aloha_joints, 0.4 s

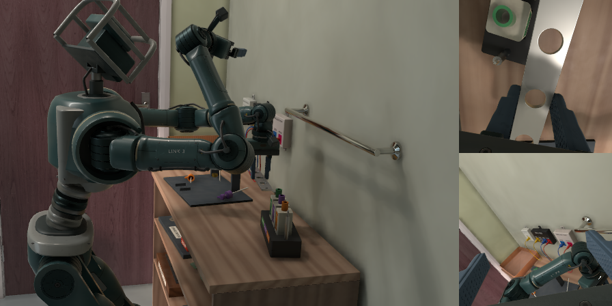R joints 92 34 -23 123 -103 77 54, 370 -65 607, 61 79 -7, 74 -60 -31, 110. L joints 83 18 -72 69 -101 102 -49, 556 94 176, -1 -1 -100, -99 14 0, 35. Torso joints 380. Base. Camera -46 -1569 689, 28 93 -24, 96 -27 5
[1.448, 0.311, -1.256, 1.208, -1.770, 1.779, -0.852, 0.32, 1.598, 0.593, -0.404, 2.138, -1.803, 1.343, 0.951, 1.00, 0.380, 0.000, 0.000, 0.000]

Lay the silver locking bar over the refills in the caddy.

[1.547, -0.019, -1.282, 0.828, -1.780, 1.756, -0.934, 0.24, 1.597, 0.594, -0.402, 2.139, -1.801, 1.342, 0.950, 1.00, 0.380, 0.000, 0.000, 0.000]
